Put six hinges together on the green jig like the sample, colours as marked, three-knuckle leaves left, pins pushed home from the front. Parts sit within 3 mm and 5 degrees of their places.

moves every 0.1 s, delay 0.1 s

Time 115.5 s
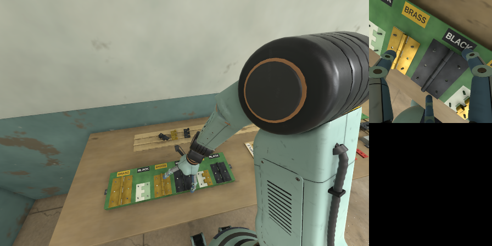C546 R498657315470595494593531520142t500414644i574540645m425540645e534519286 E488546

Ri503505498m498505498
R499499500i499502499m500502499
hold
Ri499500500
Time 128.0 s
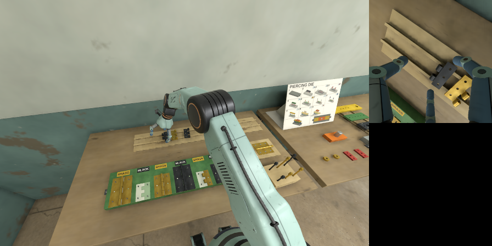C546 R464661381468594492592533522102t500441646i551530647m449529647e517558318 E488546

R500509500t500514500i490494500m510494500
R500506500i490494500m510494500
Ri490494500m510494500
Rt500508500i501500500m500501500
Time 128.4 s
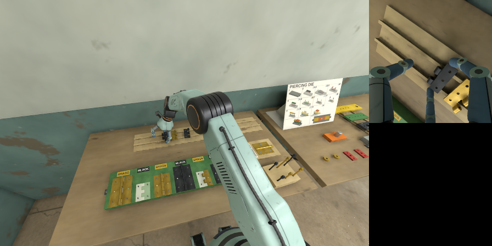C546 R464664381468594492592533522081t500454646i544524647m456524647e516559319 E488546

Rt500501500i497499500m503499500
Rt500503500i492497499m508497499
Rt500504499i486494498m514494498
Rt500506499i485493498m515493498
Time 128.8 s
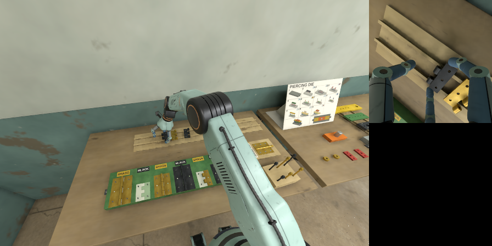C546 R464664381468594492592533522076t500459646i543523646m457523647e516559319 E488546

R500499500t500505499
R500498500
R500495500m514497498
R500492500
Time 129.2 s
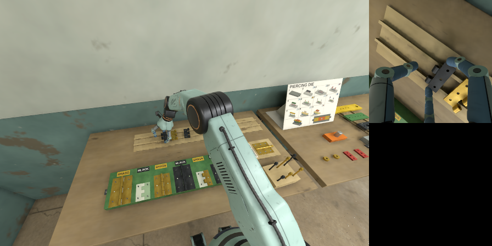C546 R464663381468594492592533522071t500463645i543520646m457520646e517559319 E488546

R500486499
R500481499
R500476500
R500476500
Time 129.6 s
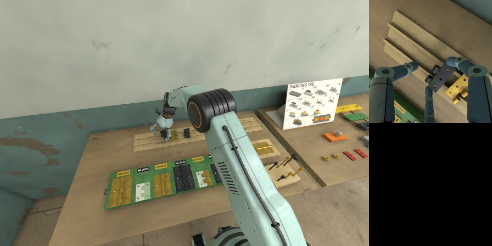C546 R464655381468594492592533522071t500463645i543520646m457520646e517555317 E488546

R500484500
hold
hold
hold
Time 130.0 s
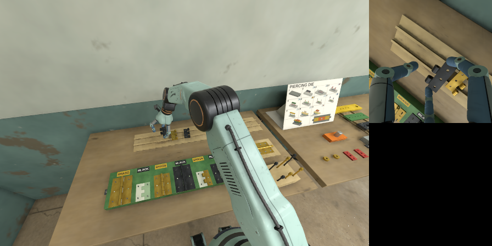C546 R464651381468594492592533522071t500463645i543520646m457520646e518553316 E488546

R500500495
R499500489
R497499480500500501500
R495499470
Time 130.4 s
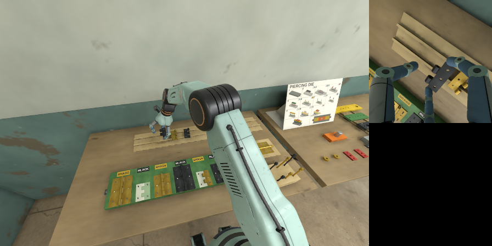C546 R463651376467594492592533522071t500463645i543520646m457520646e518549313 E488546

R494499458499500502500
R493499448499501503500
R492498442499501504500
R492498440499501504500
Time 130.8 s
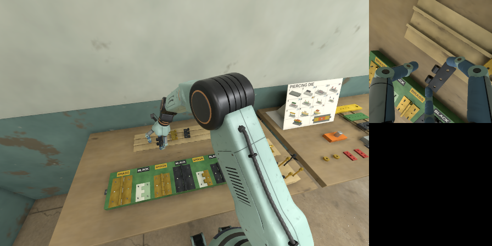C546 R460651355463593492590537521071t500463645i543520646m457520646e519537303 E488546

R492499439498501505500
R491499437498501505500
R491499439498501504500
R492499439499501504500
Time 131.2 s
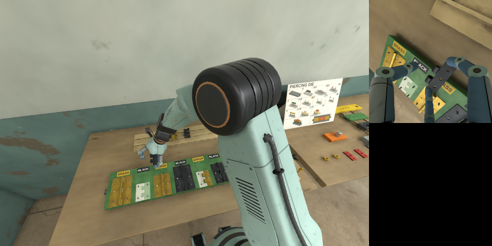C546 R457650328457590492588544519071t500463645i543520646m457520646e519527291 E488546

R492500441499501504500
R492502444498500503500
R493506455498500502500
R495510467
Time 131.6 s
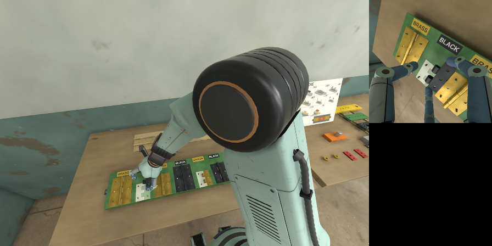C546 R454651305453588491586547517071t500463645i543520646m457520646e518522283 E488546

R497511481
R499510492500500500500
hold
R500501499
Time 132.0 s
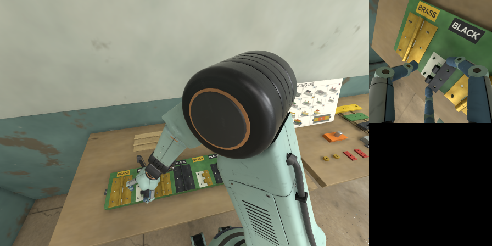C546 R453655299453588491586547517071t500463645i543520646m457520646e516523282 E488546

R500500500
hold
hold
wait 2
R500502499500500499500
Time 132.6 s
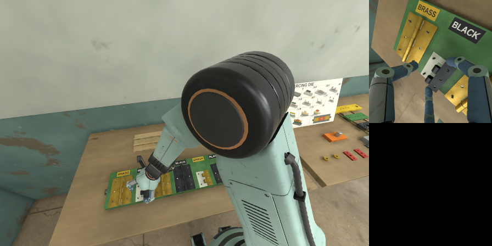C546 R453655300453588491586548517071t500463645i543520646m457520646e515523282 E488546

R500504499500499498500
R500504499
R500503500
R500503500
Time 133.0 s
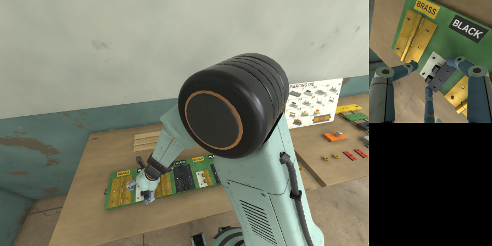C546 R453657299455589490587546518071t500463645i543520646m457520646e514524283 E488546

hold
R500501500
R500501500
hold
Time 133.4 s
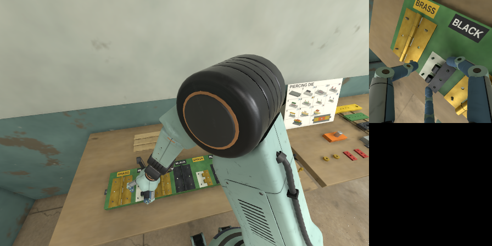C546 R453658299455589491587546518071t500463645i543519646m457520646e514524283 E488546

hold
R500501500t500499500i487497498m513497498
Rt500494501i493500500m507500500
Rt500484502i503505501m498505501
R499501500t500479501i509509500m492509500
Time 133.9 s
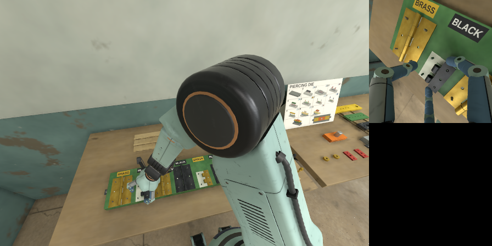C546 R453658299455589491587546518076t500457646i543519646m456521647e514524283 E488546

R498501500i510510500m492509499
Ri511511500m493507499
R499501500i511512500m497503500
R499501500i511513500
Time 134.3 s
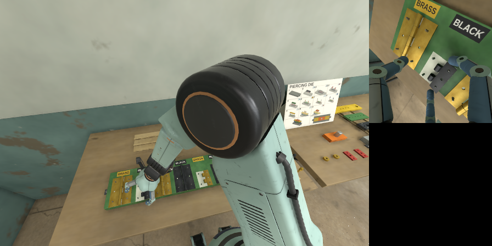C546 R452657299455589491587546518098t500441646i548523646m448530646e514524283 E488546

Ri510513499
R500502501i510514499
Ri509514499
Ri508514499
hold
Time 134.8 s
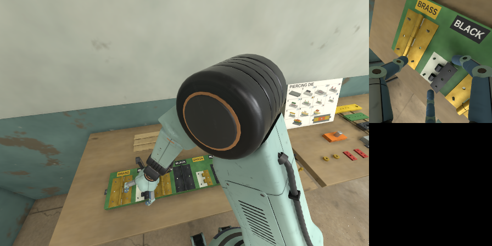C546 R452657299455589492587546519102t500441646i552528646m448530647e514524283 E488546

Ri507514499
R500502501i507514499
R500499500
R501495500i506513499
R502494497
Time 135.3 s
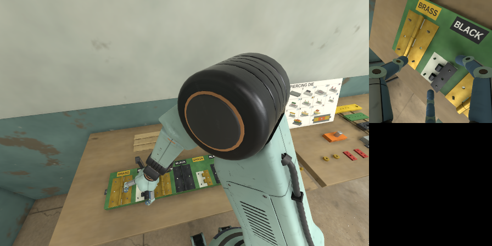C546 R453656299455589491587546519108t500441646i557538646m448530647e515523282 E488546

R503494492i499501500
R505495483i495491501
R508498475i494489501
R508500475i493492501
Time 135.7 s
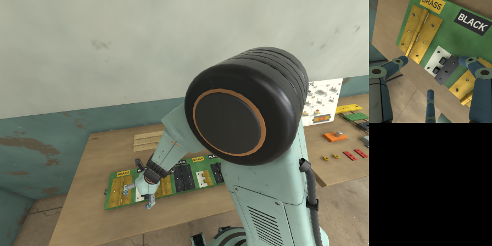C546 R455654292455589491587546518106t500441646i554534646m448530647e517521278 E488546

R507503479i497496500
R503505489
R501506496500500500500
R500505500
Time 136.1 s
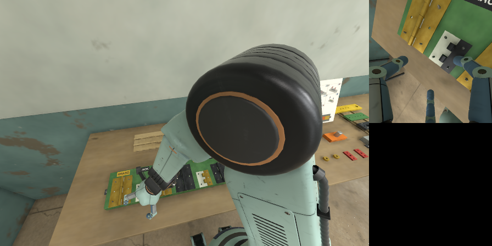C546 R457655287455589491587546518103t500441646i551530647m448530647e516520277 E488546

R500504500
R500505500
R499505500
R499505500
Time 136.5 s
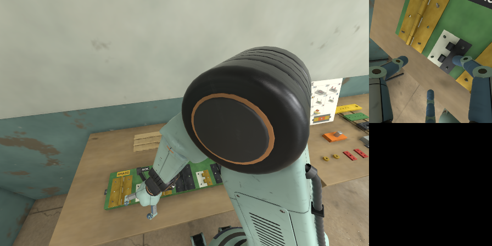C546 R457656287455589492587545518101t500441646i551528646m448530647e515521277 E488546

R498505499
R498505499i501503501
Ri501504502
R499503500
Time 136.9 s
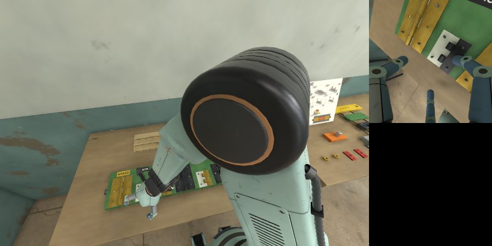C546 R457656287456589493587545518102t500441646i551528646m448530647e515521277 E488546

R499500500i501504502
R498496503i501504501
R497491507
R495488514i501501500
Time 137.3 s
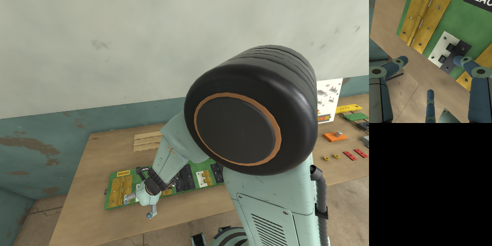C546 R456654288455589491587545518103t500441646i551531647m448530647e517520276 E488546

R493488520i500499499
R494492522i500498499
R495495519
R496498512
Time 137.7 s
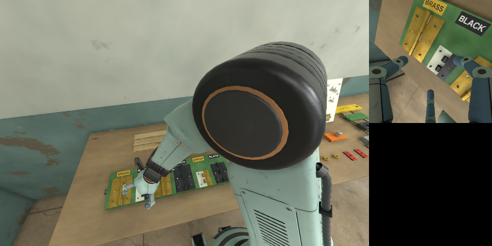C546 R453650297455589491587546518102t500441646i551530647m448530647e519520278 E488546

hold
hold
hold
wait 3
R502500505
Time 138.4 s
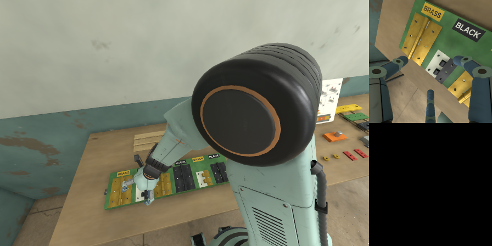C546 R453650298455589491587546518102t500441646i551530647m448530647e518520279 E488546

R504500512
R507501522
R510501533
R514502545
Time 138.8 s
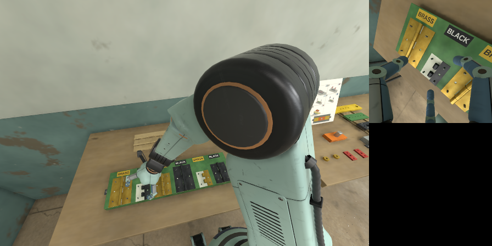C546 R456650307455589491587546518102t500441646i551530647m448530647e520522283 E488546

R517502554
R519502559
R519502562
R520502564
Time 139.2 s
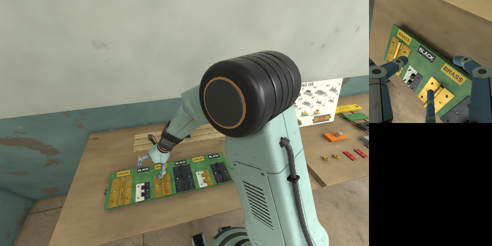C546 R463651332454588490587547518102t500441646i551530647m448530647e522527294 E488546

R520502564501500499500
R519502562
R519502562
R519503560
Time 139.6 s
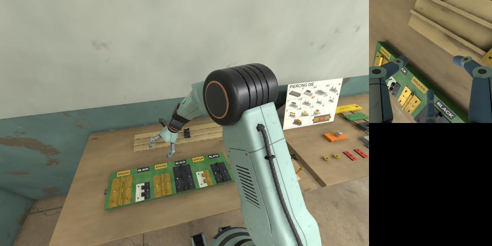C546 R472652359455589490587546518102t500441646i551530647m448530647e526537307 E488546

R518504556
R515506547
R511506537
R507505524
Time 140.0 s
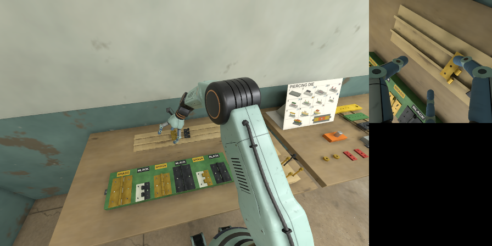C546 R478654380455589490587546518102t500441646i551530647m448530647e528550317 E488546

R504504515
R502502507
hold
hold
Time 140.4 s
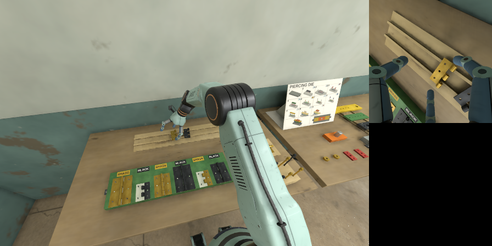C546 R479655384455589491587546518102t500441646i551530647m448530647e529553320 E488546

hold
hold
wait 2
R499508500
R500515499
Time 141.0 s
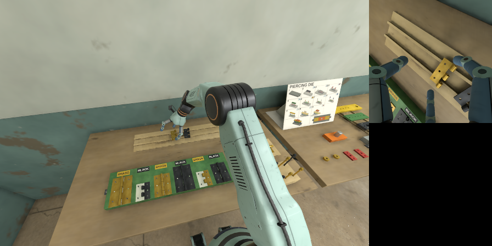C546 R479656384455589491587546518102t500441646i551530647m448530647e528553320 E488546

R500516499
R500514500t500505500i495497500m505497500
R500510500t500511500i489494500m510494500
R500506500t500511500i489494500m510494500
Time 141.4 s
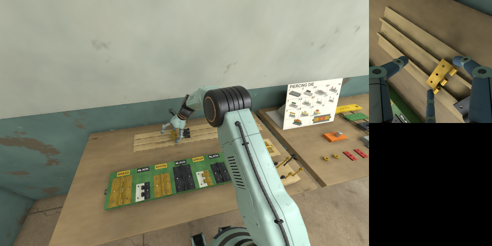C546 R479662384455589491587546518093t500446646i547527647m452528647e528556322 E488546

Rt500508500i489494500m510494500
Rt500504500i500501500m500501500
Rt500508500i501501500m499501500
Rt500501500i496499500m504499500
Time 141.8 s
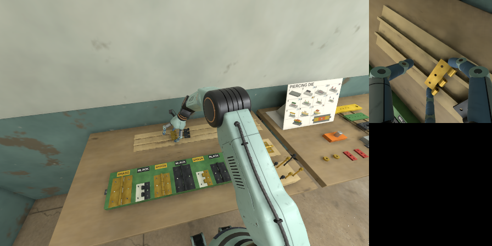C546 R479663384455589491587546518082t500455647i544525647m455525647e528557322 E488546

Rt500503499i490495499m509496499
Rt500505499i486493498m514493498
R500499500t500507499i485493498m515493498
R500498500
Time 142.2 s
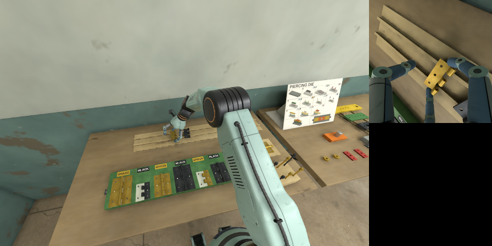C546 R479663384455589491587546518074t500461646i542521646m456521646e528557322 E488546

R500495500
R500492500i486496498
R500486500
R500480500
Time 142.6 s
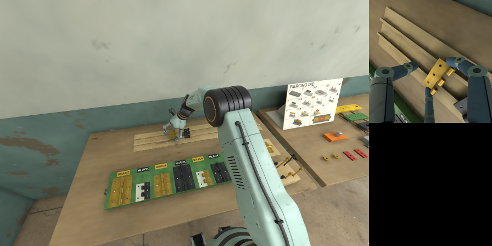C546 R479659384455589491587546518072t500463645i542519646m456520646e528555321 E488546

R500476500
R500476500
R500484500
hold
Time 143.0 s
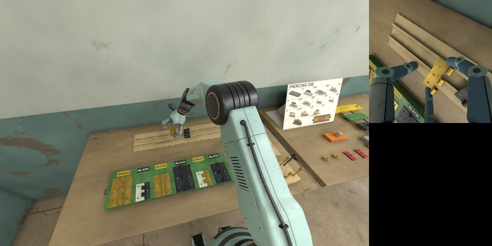C546 R479651384455589491587546518072t500463645i543519646m457520646e529550318 E488546

hold
hold
R502500496
R505500491
R510499482500500499500
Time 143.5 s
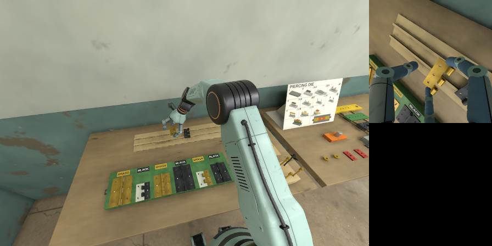C546 R480650383455589491587546518071t500463645i543519646m457520646e530548317 E488546

R515500474500500498500
R520499464500501497500
R524500456500501496500
R528499449501500495500
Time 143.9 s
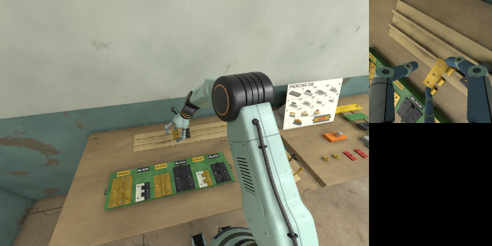C546 R487650370458590492589543517071t500463645i543519646m457520646e533537309 E488546

R529500446501500495500
R529500446500500494500
R529500445500500494500
R529499446501500494500
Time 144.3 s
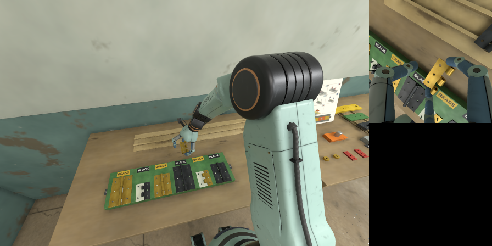C546 R500651347464593494592536518071t500463645i543519646m457520646e538524295 E488546

R530500446501500494500
R528502448500500495500
R526503452499500496500
R521507461499500497500
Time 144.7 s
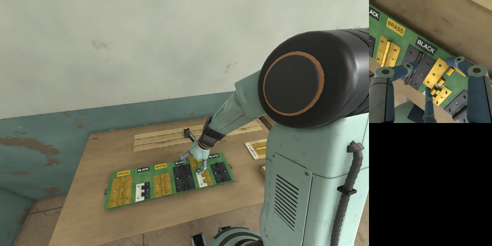C546 R512651324471596496594529518071t500463645i543519646m457520646e542516282 E488546

R515511472
R509512484500499499500
R505510493
hold
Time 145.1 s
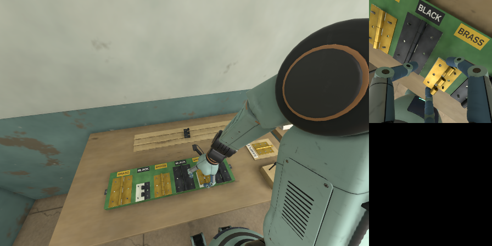C546 R518655313473596496594527518071t500463645i543519646m457520646e543516282 E488546

R500502499
hold
hold
hold
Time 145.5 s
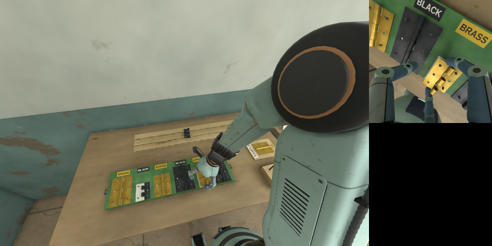C546 R519656313473596495594527519071t500463645i543519646m457520646e543516283 E488546

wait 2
R499501501
R498502501499500500500
R498503501
R499503500
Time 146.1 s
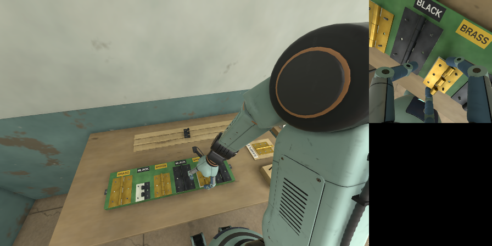C546 R518657313473596494594527518071t500463645i543519646m457520646e542517284 E488546

hold
R500501499
R500501499
R501500498
